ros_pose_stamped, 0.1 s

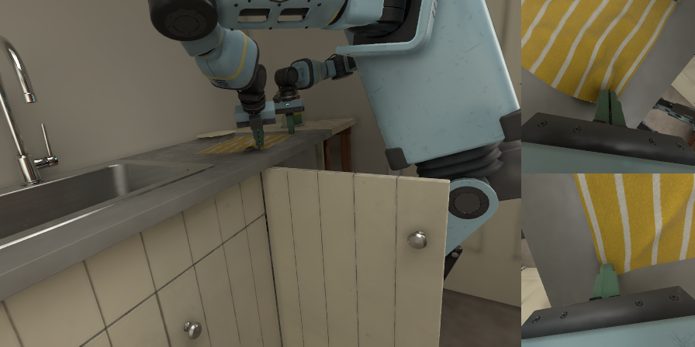R 438 -150 924, -1 0 -100, 98 20 -1, 0. L 400 141 939, 26 -43 -86, -86 -51 0, 2. Base. Camera -72 833 1064, 55 -79 -26, -83 -54 -12
right_pose: {position: {x: 0.4381, y: -0.1500, z: 0.9238}, orientation: {x: -0.632, y: -0.775, z: 0.002, w: 0.004}}
right_gripper: {position: 0.0000}
left_pose: {position: {x: 0.3996, y: 0.1412, z: 0.9386}, orientation: {x: 0.838, y: -0.480, z: 0.226, w: 0.129}}
left_gripper: {position: 0.0019}
base: {forward: 0.0000, left: 0.0000, turn_left: 0.000}

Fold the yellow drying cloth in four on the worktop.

right_pose: {position: {x: 0.4195, y: -0.1526, z: 0.9217}, orientation: {x: -0.656, y: -0.755, z: 0.005, w: 0.006}}
right_gripper: {position: 0.0015}
left_pose: {position: {x: 0.3996, y: 0.1412, z: 0.9385}, orientation: {x: 0.838, y: -0.480, z: 0.226, w: 0.129}}
left_gripper: {position: 0.0007}
base: {forward: -0.0002, left: 0.0000, turn_left: 0.000}
